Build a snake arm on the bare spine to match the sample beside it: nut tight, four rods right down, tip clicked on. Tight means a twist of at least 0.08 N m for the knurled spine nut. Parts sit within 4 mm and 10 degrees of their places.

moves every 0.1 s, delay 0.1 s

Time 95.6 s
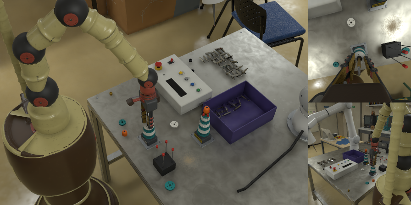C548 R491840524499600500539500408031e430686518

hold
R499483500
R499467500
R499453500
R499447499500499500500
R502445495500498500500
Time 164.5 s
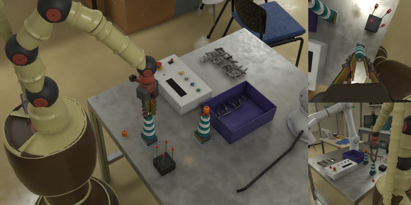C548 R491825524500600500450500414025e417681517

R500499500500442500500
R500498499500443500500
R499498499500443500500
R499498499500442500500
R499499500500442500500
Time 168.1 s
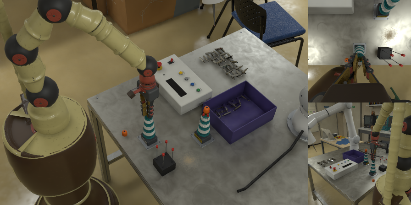C548 R492825524500600500549500413014e418681517

R499499499501558500500
R499499499501558500500
R499499500500558500500
R499499500500558500500
R499499500500558499500
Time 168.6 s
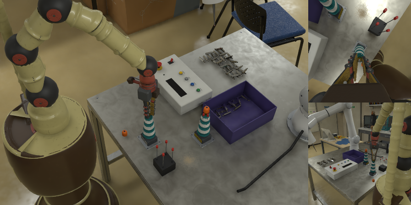C548 R491825524499600500447499415014e418681517

R499499500500558499500
R499499499501558500500
R499499499501558500500
R499499499500558500500
R499499499500558500500
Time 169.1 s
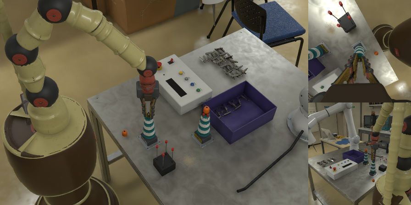C548 R491825524499600500400499506014e418681517

R499499499500558499500
R499499499500557500511
R499499499500553500500
R499499499500546500500
R499499499500528500500
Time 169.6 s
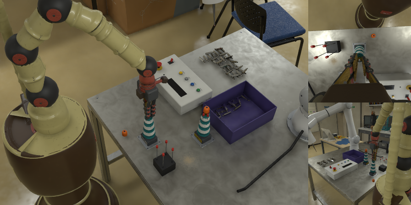C548 R491825524500600500453500588014e418681517

hold
R499499499500502500500
hold
hold
hold
R499498500499480500500
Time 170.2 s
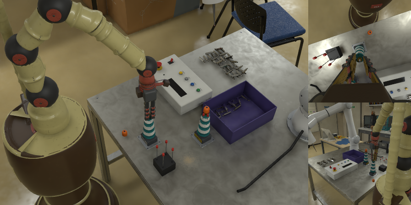C548 R491825524500600500469499595025e418681517

R499498500499460500500
R499498500500449500500
R499499499500445500500
R499499499500443500500
R499499499500442500500
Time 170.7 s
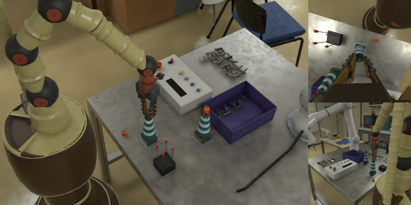C548 R491825524500600500416500554025e418681517

R499498499500442500500
R499498499500442500500
R499498499500442500500
R499499499500442500500
R500499500500442500500
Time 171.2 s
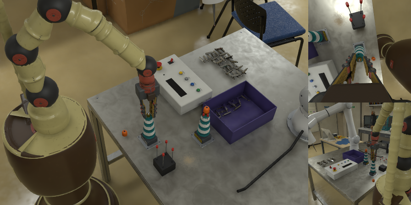C548 R491825524500600500412500452025e417681517

R500499500500442500500
R499499499500442500500
R499498499500442500500
R499498499500442500500
R499498500499442500500
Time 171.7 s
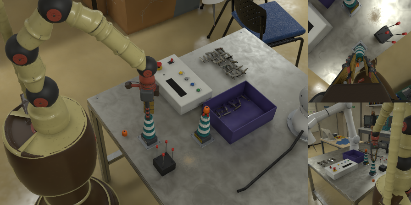C548 R492825524500600501501501400025e418681517

R499499500499443500500
R499499500500443500500
R499499499500442500500
R499498499500442500500
R499498500500442500500
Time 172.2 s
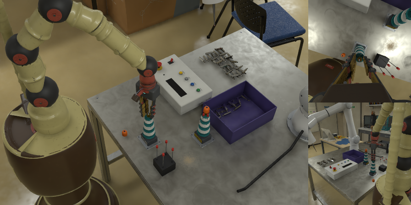C548 R492825524499600500588500453025e418681517

R499499500500442500500
R499499500500442500500
R499499500500442500500
R499498499500442500500
R499498499500443500484
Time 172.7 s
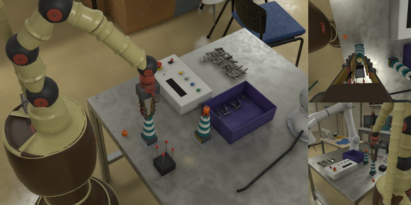C548 R492825524499600500584501555025e418681517

R499498499500447500500
R499499500500454500500
R499499500501472500500
Re498503499
R499498499500499499500
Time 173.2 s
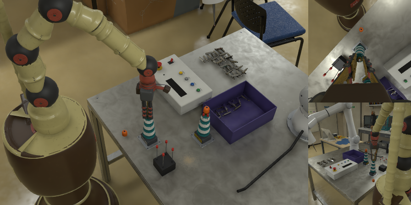C548 R491825524499600500514500599017e418681517

hold
R499498499500500500500
hold
hold
R499498499500519500500
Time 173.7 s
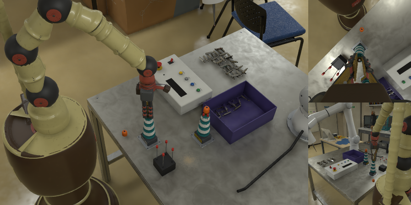C548 R492825524500600500512500599014e417682517

R499498499500539500500
R499498499500551500500
R499498499500556500500
R499498499500558500500
R499498499500558500500
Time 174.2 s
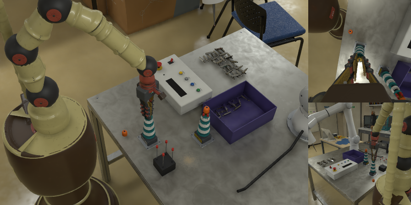C548 R492825524500600500573500569014e417681517

R499498499500558500500
R499498499500558500500
R499498499500558500500
R499498499501558500500
R499498499501558500500
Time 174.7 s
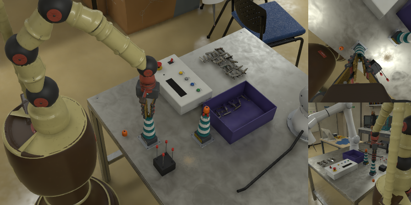C548 R492825524500600500595500469014e418682517

R499498499500558500500
R499498499500558500500
R499498499500558500500
R499498499500558500500
R499498500500557500500
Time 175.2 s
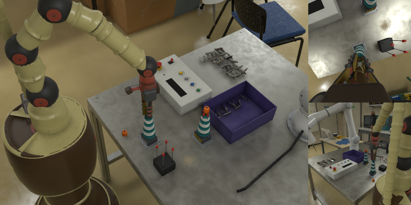C548 R492825524500600500518500402014e418681517

R499498499500558500500
R499498499500558500500
R499498499500558500500
R499498499500558499500
R499498499500558499500
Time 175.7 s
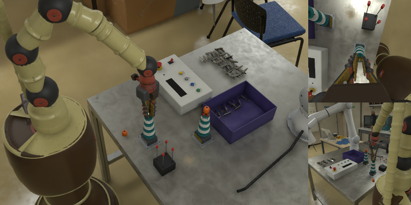C548 R491825524499600500423499437014e418681517

R499498499500558500500
R499498499501558500500
R499498499500558500500
R499498499500558500500
R499498499500557500511
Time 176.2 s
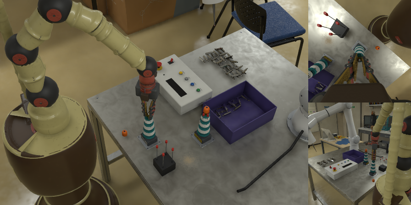C548 R491825524500600500407499538014e418681517

R499498499500553500500
R499498499500546500500
R499498499500528500500
R499499499500510500500
R499499500
